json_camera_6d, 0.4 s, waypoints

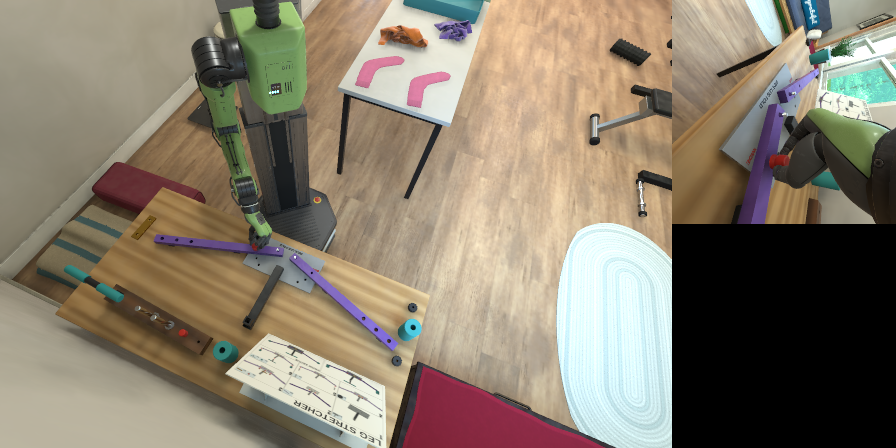R -298 78 1173, -41 79 46, 84 52 -14, 7, tips 16 32 124, 15 62 125, 7 45 63, -10 44 55. Base. Camera 1139, 5 -48 -88
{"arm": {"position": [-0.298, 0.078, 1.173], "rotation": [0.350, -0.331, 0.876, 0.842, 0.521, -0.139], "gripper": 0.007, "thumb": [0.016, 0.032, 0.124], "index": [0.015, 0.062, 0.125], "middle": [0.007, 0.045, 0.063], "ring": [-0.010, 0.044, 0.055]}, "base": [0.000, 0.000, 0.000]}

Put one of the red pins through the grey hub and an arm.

{"arm": {"position": [-0.298, 0.081, 1.178], "rotation": [0.354, -0.333, 0.874, 0.840, 0.524, -0.141], "gripper": 0.000, "thumb": [0.017, 0.047, 0.119], "index": [0.018, 0.047, 0.120], "middle": [0.007, 0.045, 0.062], "ring": [-0.010, 0.044, 0.055]}, "base": [0.000, 0.000, 0.000]}
